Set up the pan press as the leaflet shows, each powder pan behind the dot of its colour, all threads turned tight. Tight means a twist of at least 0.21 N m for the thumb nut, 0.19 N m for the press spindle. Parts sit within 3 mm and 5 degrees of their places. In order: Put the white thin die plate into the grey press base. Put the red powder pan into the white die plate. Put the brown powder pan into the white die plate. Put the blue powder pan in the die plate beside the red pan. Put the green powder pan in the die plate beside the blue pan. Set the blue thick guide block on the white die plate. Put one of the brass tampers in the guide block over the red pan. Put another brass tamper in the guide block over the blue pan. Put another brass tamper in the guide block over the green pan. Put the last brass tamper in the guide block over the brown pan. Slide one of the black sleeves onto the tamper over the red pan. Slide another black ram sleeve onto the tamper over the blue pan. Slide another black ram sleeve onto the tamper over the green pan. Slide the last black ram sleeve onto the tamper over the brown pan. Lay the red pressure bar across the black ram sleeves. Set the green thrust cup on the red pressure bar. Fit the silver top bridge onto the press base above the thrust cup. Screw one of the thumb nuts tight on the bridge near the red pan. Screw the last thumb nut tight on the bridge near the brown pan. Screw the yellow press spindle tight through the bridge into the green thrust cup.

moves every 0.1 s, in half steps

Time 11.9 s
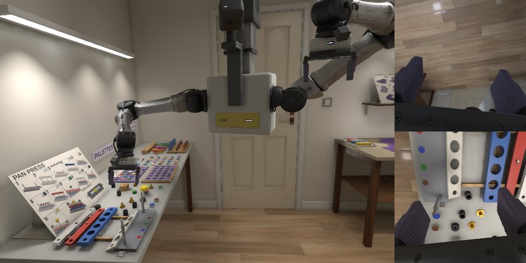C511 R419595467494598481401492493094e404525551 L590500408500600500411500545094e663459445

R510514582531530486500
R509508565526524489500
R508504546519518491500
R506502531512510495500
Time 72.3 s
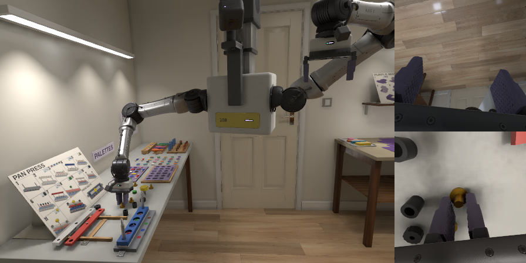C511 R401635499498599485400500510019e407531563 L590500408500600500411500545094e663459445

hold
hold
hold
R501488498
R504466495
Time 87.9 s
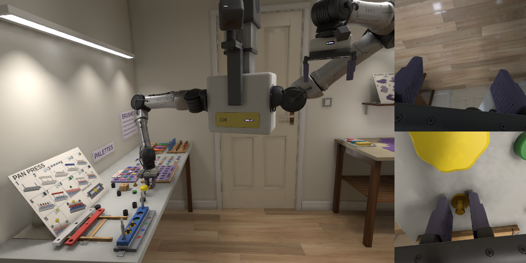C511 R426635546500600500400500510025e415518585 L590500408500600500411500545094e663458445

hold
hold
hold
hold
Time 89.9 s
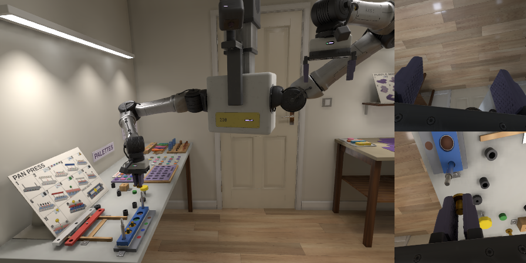C511 R429603480500600500400500510011e405527555 L590500408500600500411500545094e663458445

R505510393e493522394
R504528399
R503550416
R503572438
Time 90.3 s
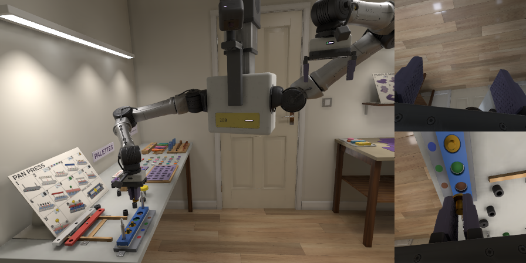C511 R430611460500600500400500510011e405533533 L590500408500600500411500545094e663459445

R502580463
R500570485
R498548499
R499522502
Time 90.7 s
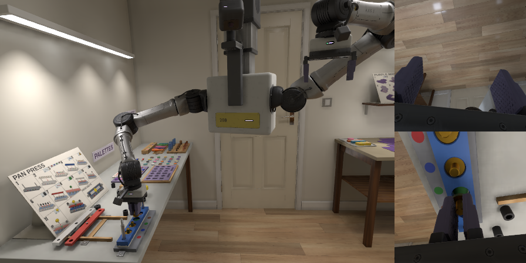C511 R430623456500600500400500510011e407540526 L590500408500600500411500545094e663459445

hold
hold
hold
R499506502
R498514501
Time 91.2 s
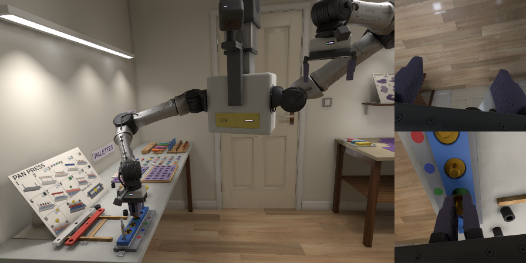C511 R430623456500600500400500510011e407541526 L590500408500600500411500545094e663459445

R498518499
R500518500
R502518501
R500516500
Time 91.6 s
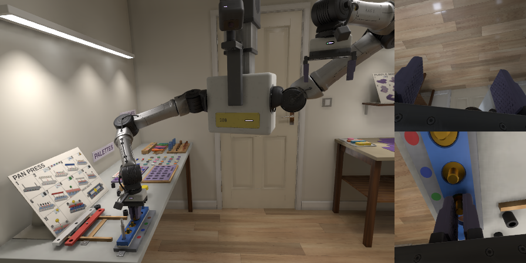C511 R430628456500600500400500510011e408543525 L590500408500600500411500545094e663459445

R500510500
hold
hold
R500500500500500500515
hold
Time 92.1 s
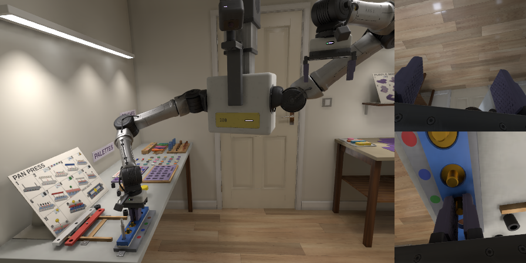C511 R430629456500600500400500510011e408543525 L590500408500600500411500545094e663459445

hold
hold
hold
hold
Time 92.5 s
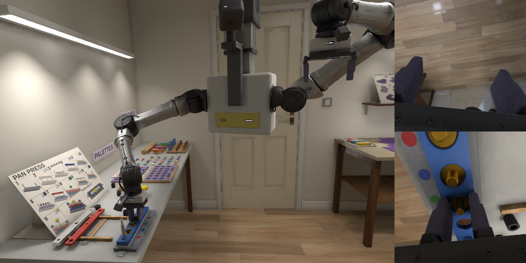C511 R430629456500600500400500510026e408543525 L590500408500600500411500545094e663459445

R500488500
R500466500e493478504
R498440508500502500500
R493416519500504500500
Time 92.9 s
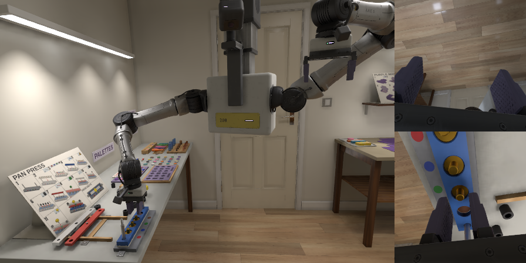C511 R430622457500600499401500510026e407539527 L590500408500600500411500545094e663459445

R486412542
R479424565500504500500
R475448587502506501500
R471472600502506499500
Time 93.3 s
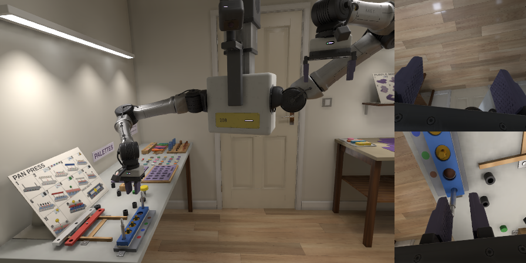C511 R426606469500600500401500514026e404531543 L590500408500600500411500545094e663459445

R468490605501506498500
R467502607500506500500
R467506607500506500500
R469510608502506501500
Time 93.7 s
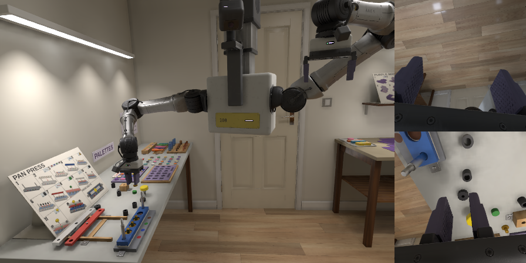C511 R419606492500600500402500518026e407524565 L590500408500600500411500545094e663459445

R467510607502506501500
R467510607500506500500
R468512605500508500500
R468514605500508500500
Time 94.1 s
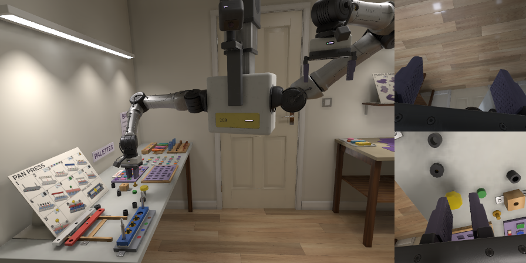C511 R412608517500600500403500523026e414516583 L590500408500600500411500545094e663459445

R468518605500506500500e536468562
R467520607500506500500e538474557
R470524604500506500500e534478547
R470528604502506501500
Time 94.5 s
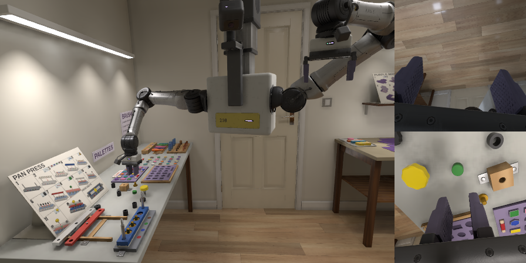C511 R405613539500600500404500528026e421510595 L590500408500600500411500545094e663459445

R471538596
R473550588500504500500
R480556563
R490556537500502500500
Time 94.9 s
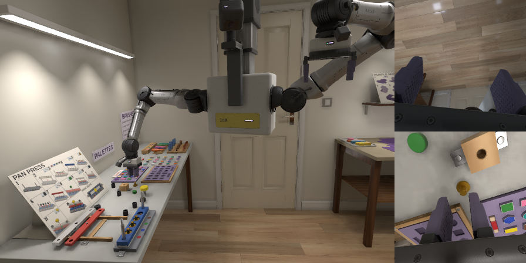C511 R400623556500600500405500530026e423509596 L590500408500600500411500545094e663459445

R497542512
R499520502
hold
hold
hold
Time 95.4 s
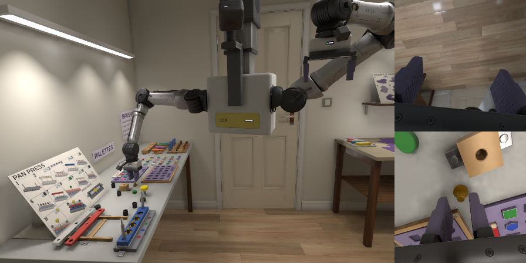C511 R400627556500600500405500530026e420511593 L590500408500600500411500545094e663459445

R501518502
R501534502
R500538500
R500532500
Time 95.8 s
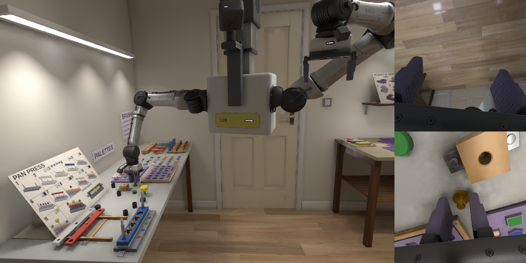C511 R400633557500600500405500530026e418514590 L590500408500600500411500545094e663459445

R499520502
hold
hold
hold
R500498500500500500482
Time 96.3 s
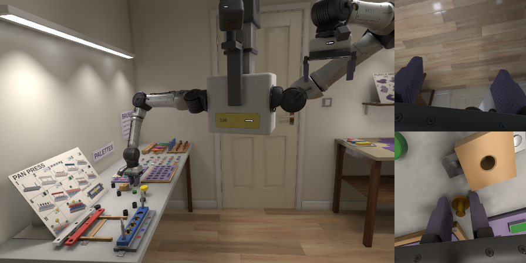C511 R400635557500600500405500530026e417515588 L590500408500600500411500545094e663459445

hold
R500500500
hold
hold
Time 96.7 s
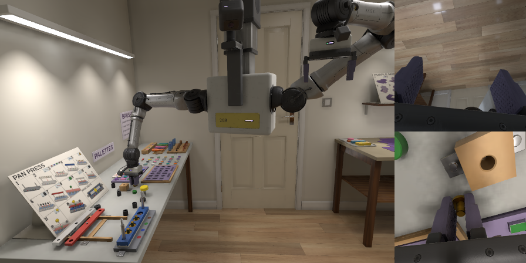C511 R400635557500600500405500530012e417515588 L590500408500600500411500545094e663459445

hold
hold
hold
R501488498
R502466492
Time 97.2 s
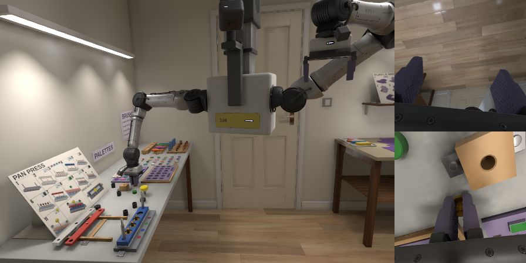C511 R400635557500600500405500530011e417515589 L590500408500600500411500545094e663459445

R508448473
R517438447e519484528
R526438422
R533444407
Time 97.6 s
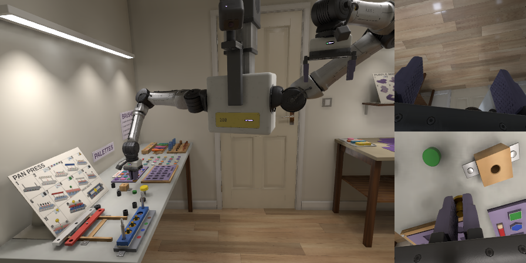C511 R404622547500600500405500530011e420511594 L590500408500600500411500545094e663458445

R534452404
R533458399
R533462397
R535466398
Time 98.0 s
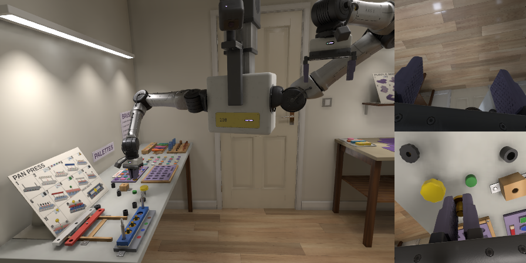C511 R410614528500600500405500530011e417514588 L590500408500600500411500545094e663459445

R535468398
R535468398
R534468395
R534468395
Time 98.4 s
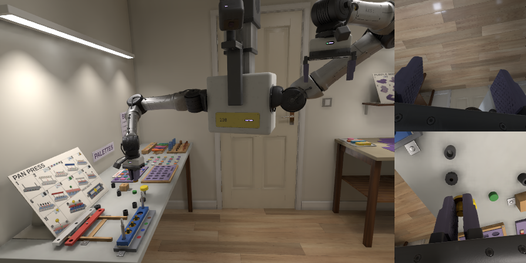C511 R418606504500600500405500530011e410520575 L590500408500600500411500545094e663458445

R535470398
R535470398
R533472399e480516403
R532478403
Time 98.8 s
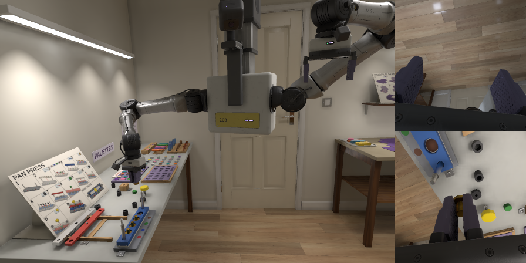C511 R425600482500600500405500530011e405525556 L590500408500600500411500545094e663459445

R528502416
R524542436
R516576457
R510596474
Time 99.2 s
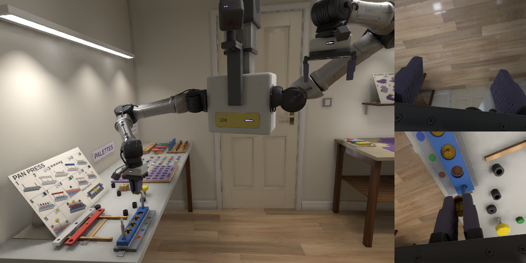C511 R430607468500600500405500530011e404531539 L590500408500600500411500545094e663459445

R503594488
R501578496e507530475
R499548502
R500520500
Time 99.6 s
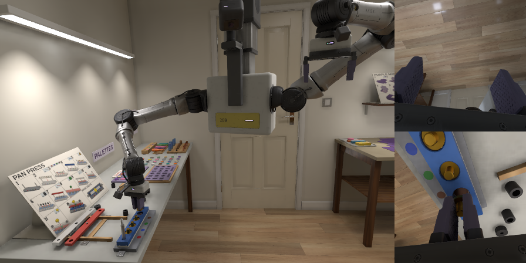C511 R431623466500600500405500530011e405538533 L590500408500600500411500545094e663459445

hold
hold
hold
hold
R500506500
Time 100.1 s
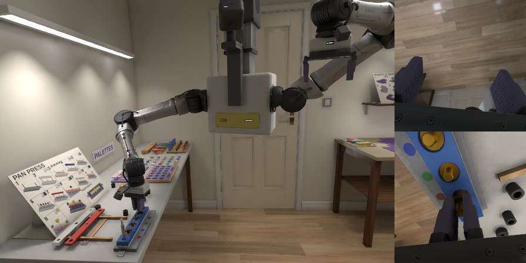C511 R431624466500600500405500530011e406538533 L590500408500600500411500545094e663459445

R498514499
R498518499
R500516500
R502516501
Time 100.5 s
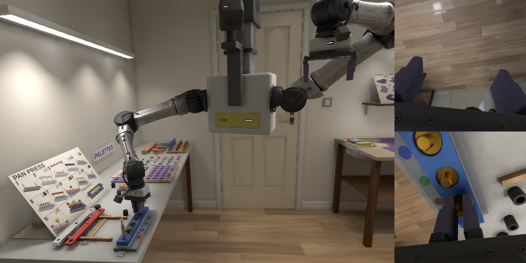C511 R430627466500600500405500530011e406539532 L590500408500600500411500545094e663459445

R500516500
R500510500
hold
hold
R500500500500500500523
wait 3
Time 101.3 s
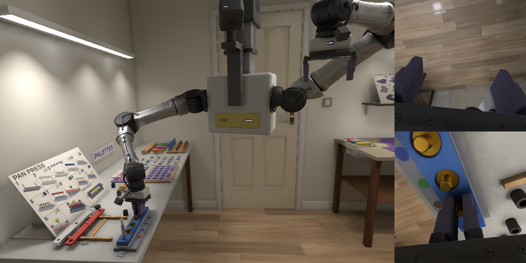C511 R431629466500600500405500530011e406540532 L590500408500600500411500545094e663459445

hold
hold
hold
hold
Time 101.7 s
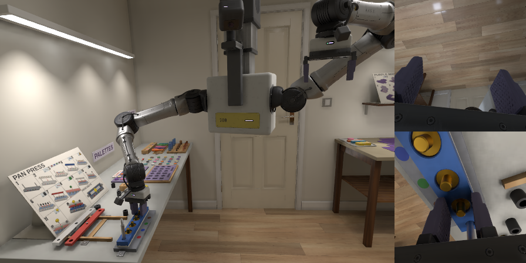C511 R431629466500600500405500530031e406540532 L590500408500600500411500545094e663459445

hold
hold
R500490500
R500472500
R496448501498498499500
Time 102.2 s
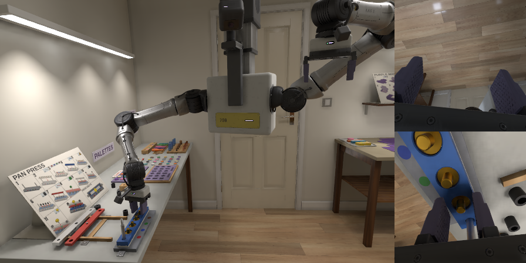C511 R431626466500600500405500530034e406539533 L590500408500600500411500545094e663459445

R495428503496494501500
R487420511493492502500
R476422518493490502500
R460444530493490502500
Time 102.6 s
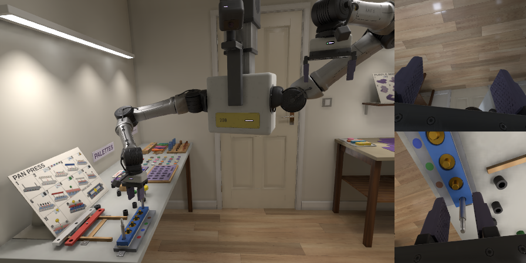C511 R428610468499600495403500525034e404532541 L590500408500600500411500545094e663459445

R449476540493488502500
R443512546491488502500e503480561
R441540548491488502500e505488549
R449562540491488502500
